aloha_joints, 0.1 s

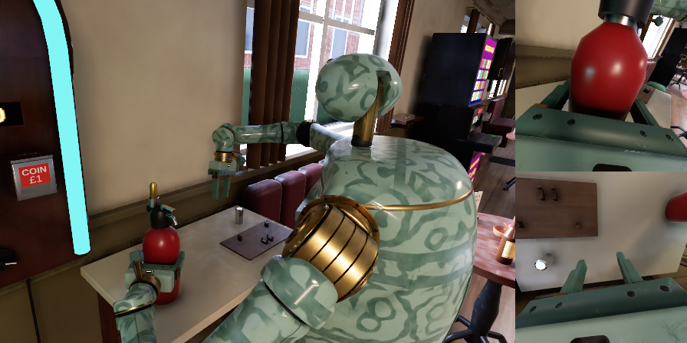R joints 99 53 -100 80 -104 97 1, 520 -327 179, -5 22 -98, 10 97 21, 56. L joints 38 31 -56 86 -40 30 -113, 514 7 123, 37 -93 0, -93 -37 0, 93. Torso joints 383. Base. Camera 3 649 647, 35 -88 -32, -92 -38 6
[0.657, 0.535, -0.985, 1.498, -0.704, 0.530, -1.971, 0.84, 1.722, 0.926, -1.741, 1.395, -1.808, 1.698, 0.009, 0.51, 0.383, 0.000, 0.000, 0.000]

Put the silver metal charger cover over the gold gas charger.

[0.652, 0.532, -0.982, 1.495, -0.705, 0.534, -1.980, 0.75, 1.702, 0.981, -1.800, 1.342, -1.865, 1.649, -0.307, 0.51, 0.383, 0.000, 0.000, 0.000]
